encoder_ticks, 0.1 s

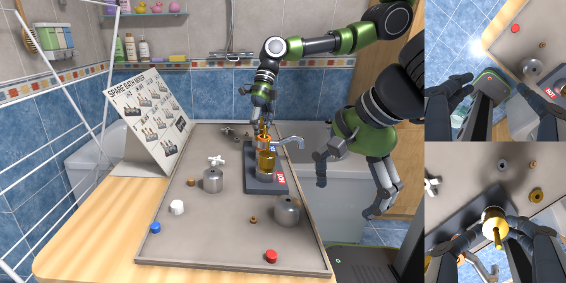R joints -10 9 75 30 -63 121, 531 -97 105, -5 -7 -100, -49 -87 8, 36, tips 0 -28 144, 12 25 146, -12 25 146. L joints 24 -9 100 39 -82 102, 420 294 143, 0 0 -100, 61 -79 0, 74, tips 0 46 145, 12 -45 146, -12 -45 147. Torso joints 832. Base. Camera 606 650 406, 11 -90 -43, -99 -11 -3
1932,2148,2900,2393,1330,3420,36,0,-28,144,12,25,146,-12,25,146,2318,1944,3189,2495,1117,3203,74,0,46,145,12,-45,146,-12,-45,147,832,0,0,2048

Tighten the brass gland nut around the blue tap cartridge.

1891,2107,2950,2160,1495,3903,21,0,-3,136,12,7,140,-12,7,140,2318,1944,3189,2495,1117,3203,74,0,46,145,12,-45,146,-12,-46,146,832,0,0,2048
